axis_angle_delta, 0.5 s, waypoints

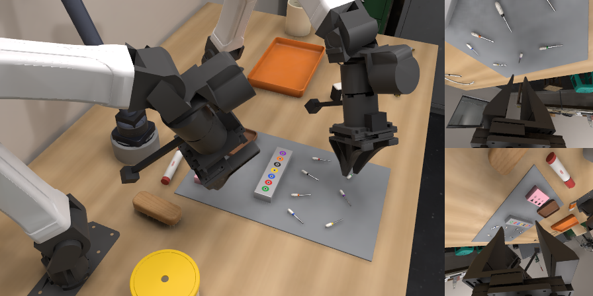R 219 -93 109, 14 51 -85, -80 57 21, 62. L 438 53 69, 32 -41 -85, 74 67 -5, 20. Camera 443 -536 625, -30 67 -68, 91 41 0

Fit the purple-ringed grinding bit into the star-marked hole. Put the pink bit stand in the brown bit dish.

right position: -3.1 4.2 -3.1; rotation: -0.12 -0.26 0.96 32.9
left position: 0.0 -0.9 -0.2; rotation: 0.07 -0.49 -0.87 1.6
